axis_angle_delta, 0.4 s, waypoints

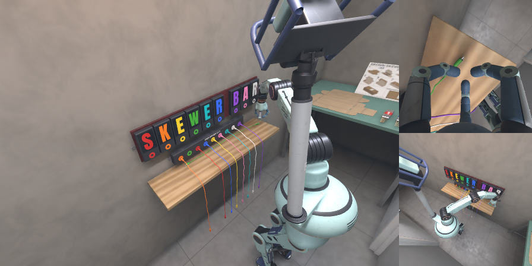R 516 -432 865, 1 -6 -100, -100 3 -2, 22, tips 0 -19 133, 17 9 132, -17 9 132. Base. Camera -244 711 1661, 68 -47 -56, -62 -78 -10

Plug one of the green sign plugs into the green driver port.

position: 1.2 1.1 -0.9; rotation: 0.30 0.03 -0.95 11.4; thumb: 0.0 0.0 0.1; index: 0.0 0.1 0.0; middle: 0.0 0.0 0.0
